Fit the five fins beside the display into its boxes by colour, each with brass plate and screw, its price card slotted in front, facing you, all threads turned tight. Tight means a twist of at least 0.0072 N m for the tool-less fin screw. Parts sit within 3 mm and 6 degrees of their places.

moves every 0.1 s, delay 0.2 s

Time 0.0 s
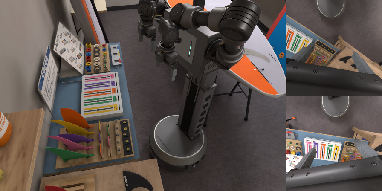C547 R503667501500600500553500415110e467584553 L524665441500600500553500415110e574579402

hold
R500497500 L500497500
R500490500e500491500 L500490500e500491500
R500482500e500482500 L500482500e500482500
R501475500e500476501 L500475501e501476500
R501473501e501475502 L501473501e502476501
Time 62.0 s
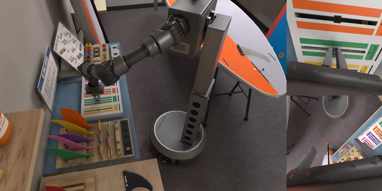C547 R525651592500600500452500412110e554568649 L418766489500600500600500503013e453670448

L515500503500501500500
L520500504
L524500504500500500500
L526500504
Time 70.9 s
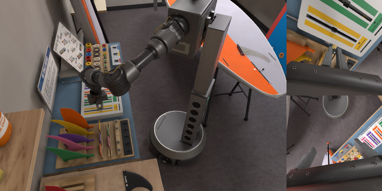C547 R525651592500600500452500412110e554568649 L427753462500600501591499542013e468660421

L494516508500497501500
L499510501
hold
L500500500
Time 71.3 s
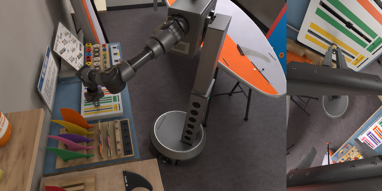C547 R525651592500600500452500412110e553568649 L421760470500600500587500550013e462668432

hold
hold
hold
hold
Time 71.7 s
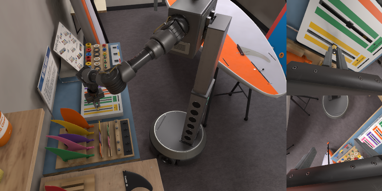C547 R525651592500600500452500412110e553568649 L421760470500600500587500550013e462668432

hold
L500500500
L500502500500501500500
L500504500500502500500
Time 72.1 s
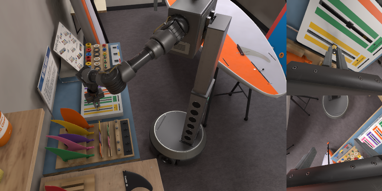C547 R525651592500600500452500412110e553568649 L421760470500600500587500550013e462668432

L500505500
L500505500
L501505500
L501506500
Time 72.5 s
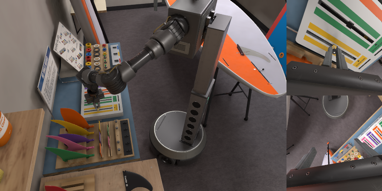C547 R525651592500600500452500412110e553568649 L421762470500600500588500548013e462669432

L500506500
L500505500
L500505500
L501505500
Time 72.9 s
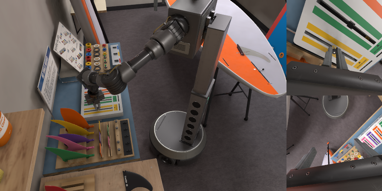C547 R525651592500600500452500412110e553568649 L421764470500600500588500548013e462670433

L501505500
L500504500
hold
hold
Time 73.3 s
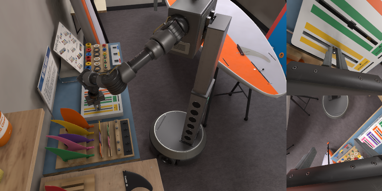C547 R525651592500600500452500412110e553568649 L421766470500600500588500548013e462671433

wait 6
L502500500
L505500501
L510500502
L515500503
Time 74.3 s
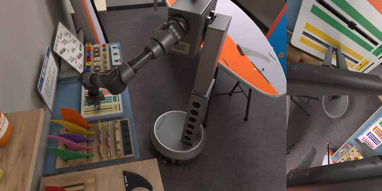C547 R525651592500600500452500412110e553568649 L421766470500600500588500548013e462671433

L521500503
L525500504
L526500504
L525500504
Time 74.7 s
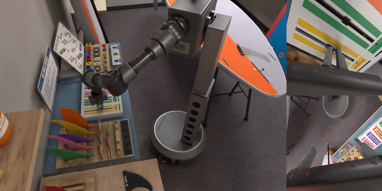C547 R525651592500600500452500412110e553568649 L428766471500600500588500548013e465671429

L521500504
L517500503
L511500502
L506500501500496500500
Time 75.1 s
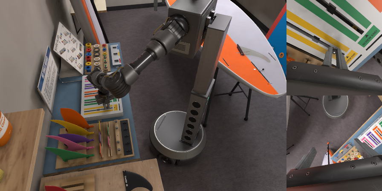C547 R525651592500600500452500412110e553568649 L437766472500600500588500548013e467670427

L502500501499479500500
L501500501499459499500
L500500500500448500500
L500500500500446500500
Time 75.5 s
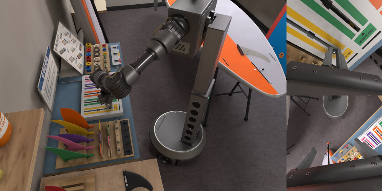C547 R525651592500600500452500412110e553568649 L440766473500600500577500564013e468671426

L500500499500445500500
L500500500499445500500
L500500500499446500500
L500500500499446500500
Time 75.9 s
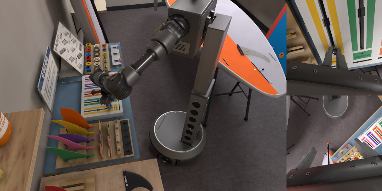C547 R525651592500600500452500412110e553568649 L440766473500600500521500598013e469672426

L500500499500446500500
L501500499500445500500
L501500499499445500500
L501499500499449500500
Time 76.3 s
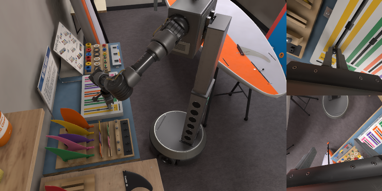C547 R525651592500600500452500412110e553568649 L440766473500600500448500586013e470674426

L500499500500467500500
L500498501500486500500
hold
hold
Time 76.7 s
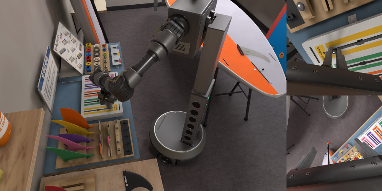C547 R525651592500600500452500412110e553568649 L440766472500600500406500535013e471675426

hold
L500490500e496489497
L500480499500501500500e495481494
L502478493500506500500e499479490
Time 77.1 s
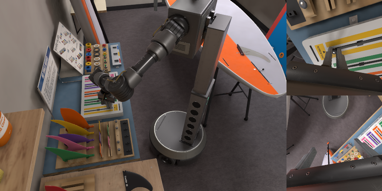C547 R525651592500600500452500412110e553568649 L440766473500600500406500533013e471675426

L506483486500511500500
L508490480500516500500
L508496478500518500500
L508499478500519500500
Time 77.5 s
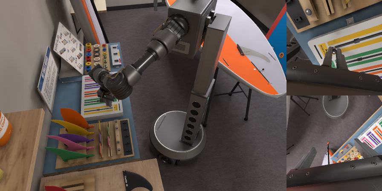C547 R525651592500600500452500412110e553568649 L441758469500600500410500543013e471666420

L508500478500519500500
L507499478500519500500
L508499477501519500500
L508499478501519500500
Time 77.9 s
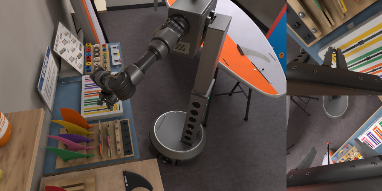C547 R525651592500600500452500412110e553568649 L444757461500600500422500563013e474662416

L508500477500519500500
L508500477500519500500
L508500477500519500500
L508499477500519500500
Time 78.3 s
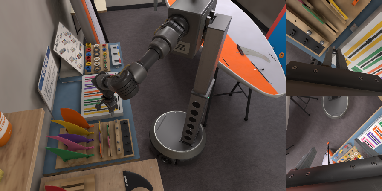C547 R525651592500600500452500412110e553568649 L447757451500600500445500583013e479653410

L508499478500519500500
L508500477500519500500
L508500477500519500500
L508500477500519500500
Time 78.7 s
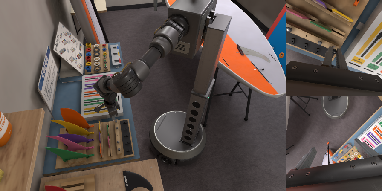C547 R525651592500600500452500412110e553568649 L450757442500600500466500594013e482648407

L508499478500519500500
L508499478500519500500
L508500478500519500500
L508501477500518500500
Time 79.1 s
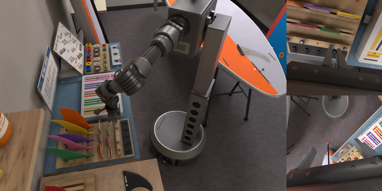C547 R525651592500600500452500412110e553568649 L453757433500600500492500600013e484642405

L508504477500516500500
L506506481500511500500
L504508486500505500500
L501505492
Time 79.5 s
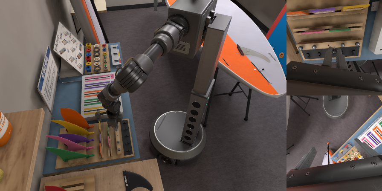C547 R525651592500600500452500412110e553568649 L457758423500600500519500598013e486637404

hold
L500500500
hold
hold
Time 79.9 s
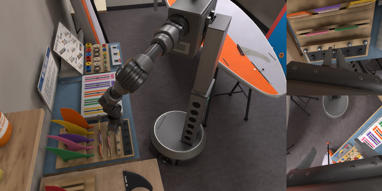C547 R525651592500600500452500412110e553568649 L457760420500600500522500598013e486637404

hold
L500501500
L500504500
L501506500
L501506501
L500505501
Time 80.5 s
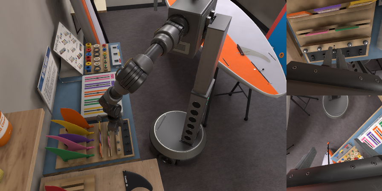C547 R525651592500600500452500412110e553568649 L457761420500600500521500598013e486639404

L500506500
L500506500
L500506500
L500506500
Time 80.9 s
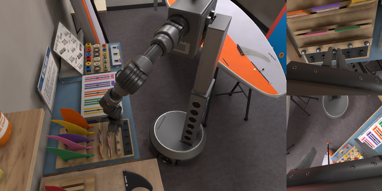C547 R525651592500600500452500412110e553568649 L457763420500600500521500598013e486640404

L500506500
L500506500
L500505500
L500505500
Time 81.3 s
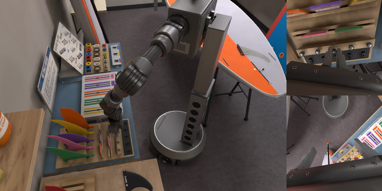C547 R525651592500600500452500412110e553568649 L457766420500600500522500598013e485643404

hold
hold
hold
L501500501500500500513
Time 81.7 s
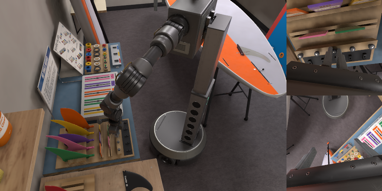C547 R525651592500600500452500412110e553568649 L457768420500600500522500598013e485644405

hold
hold
L500499500
hold
hold
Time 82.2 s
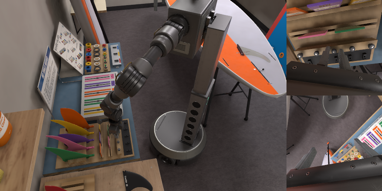C547 R525651592500600500452500412110e553568649 L457768420500600500522500598026e485644405

hold
L500488500
L500475500
L499461500
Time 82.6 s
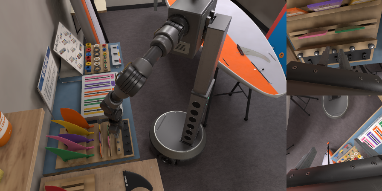C547 R525651592500600500452500412110e553568649 L457767420500600500522500598026e485644405

L500456501
L501463500
L501475500
L500489500
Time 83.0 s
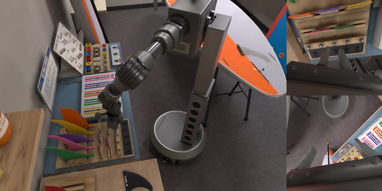C547 R525651592500600500452500412110e553568649 L457752420500600500522500598026e487633403

hold
hold
L500500500
hold
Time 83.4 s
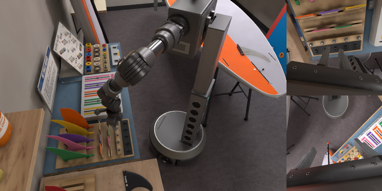C547 R525651592500600500452500412110e553568649 L457748420500600500521500598026e489627403

hold
hold
L501499500
hold
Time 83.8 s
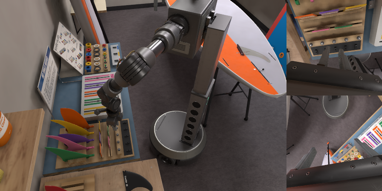C547 R525651592500600500452500412110e553568649 L457748420500600500521500598026e489627403

hold
hold
B499500500
B491500501
B476500502
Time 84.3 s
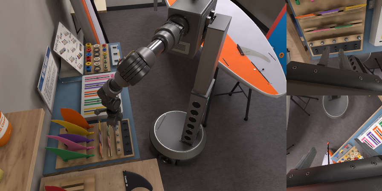C547 R525651592500600500452500412110e553568649 L458748420500600500521500598026e489627403

B460500503
B451500503
B449500503
B456500503
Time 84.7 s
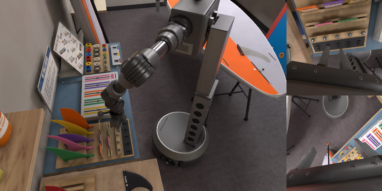C547 R531652588501600500453500412110e561568644 L465748416501600499521500598026e498627398

B467500502
B484500501
hold
hold
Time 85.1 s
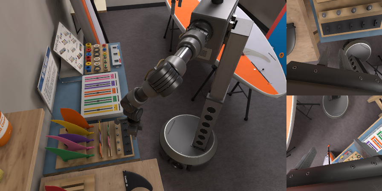C547 R552650576499600500454500411110e577568635 L486747404499600500520500598026e516627388

hold
hold
hold
hold
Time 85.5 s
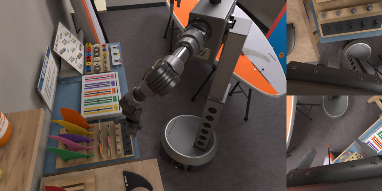C547 R549651578500600500454500411110e577568635 L484748405500600500520500598026e516627388

L498500501500501500500
L495501503499503500500
L494501505498505500500
L494500505497507500500e495504502
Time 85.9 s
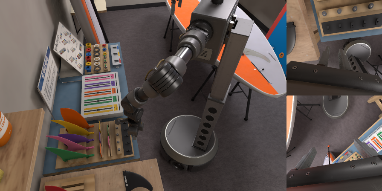C547 R551651577500600500454500411110e578568635 L485747404500600500520500598026e517627388

L493500506497509500500e493504503
L491500507496511500500e491506504
L489501509496513501500e490509505
L488501509496514501500e492510504
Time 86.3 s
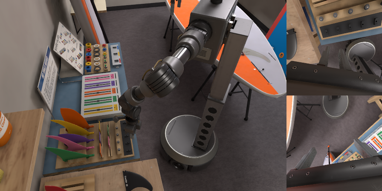C547 R550651577500600500454500411110e577568635 L482748406500600496529504595026e514629389

L488501509495514500500e492513504
L489500509495515500500e493515503
L491500507495515500500e496516501
L491499505495515501500e499514500
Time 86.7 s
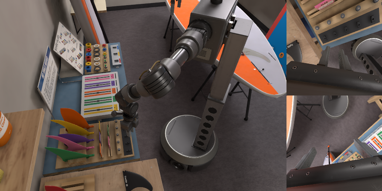C547 R550651577500600500454500411110e578568635 L478748410498600491547509588026e511633391

Re502501500 L491498503494514501500e499514500
L492497501494514501500
L493495497494513500500
L494495495494511500500
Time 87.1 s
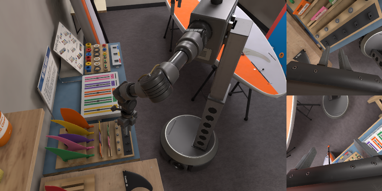C547 R550651577500600500454500411110e578568635 L474748412494599484564516575026e510638391

L495494493494510500500e502506499
Re499499501 L497494492494509500500e507510497
L498493492495507500500e508511495
L499494490495506500500e509510495
